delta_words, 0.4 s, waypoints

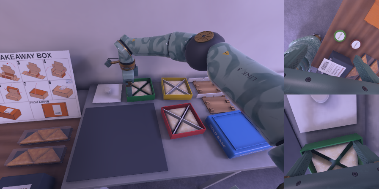R -63 431 472, 0 100 0, -11 0 99, 97. L -463 315 -69, 1 100 -1, -35 1 94, 110. Base. Head -21 46. Camera 470, 0 71 70, 100 0 0

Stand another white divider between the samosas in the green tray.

R right 40 up 34 away 7 tipaway 1 cw 1 close 39 L right 0 B500500500 E501500
